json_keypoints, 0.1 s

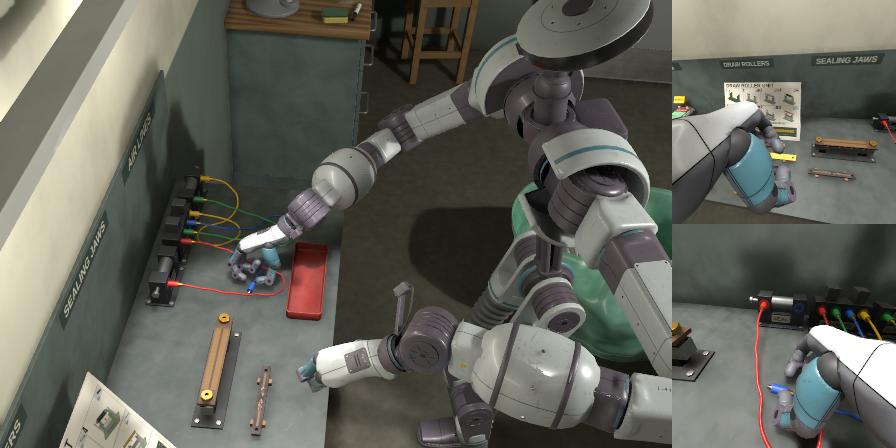R 663 -87 15, 15 42 -90, 93 -36 0, 11, tips 24 36 133, 26 81 135, 9 54 93. L 522 434 335, 12 -42 -90, -96 -26 0, 11, tips 24 -36 133, 26 -80 135, 9 -55 93. Base. Camera 653 1235 1464, -11 -72 -68, -99 10 5
{"right": {"points": [644.5, -136.7, 123.0, 648.4, -81.3, 15.5, 677.5, -92.4, 15.3], "thumb": [23.6, 35.9, 133.3], "index": [26.1, 80.8, 135.0], "middle": [8.7, 54.1, 92.9]}, "left": {"points": [507.6, 484.1, 443.6, 506.6, 429.8, 335.4, 536.9, 438.1, 335.5], "thumb": [23.6, -35.7, 132.7], "index": [25.9, -80.5, 135.3], "middle": [8.9, -54.7, 92.5]}, "base": [0.0, 0.0, 0.000]}

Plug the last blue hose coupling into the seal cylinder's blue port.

{"right": {"points": [646.0, -134.3, 110.4, 650.0, -78.8, 2.9, 679.5, -90.1, 2.8], "thumb": [23.8, 36.0, 132.7], "index": [26.3, 81.3, 135.2], "middle": [8.7, 54.1, 93.0]}, "left": {"points": [507.4, 483.9, 443.9, 506.3, 429.6, 335.7, 536.9, 437.9, 335.9], "thumb": [23.8, -35.1, 132.8], "index": [25.9, -80.9, 135.3], "middle": [8.9, -54.7, 92.7]}, "base": [0.1, 0.0, 0.000]}
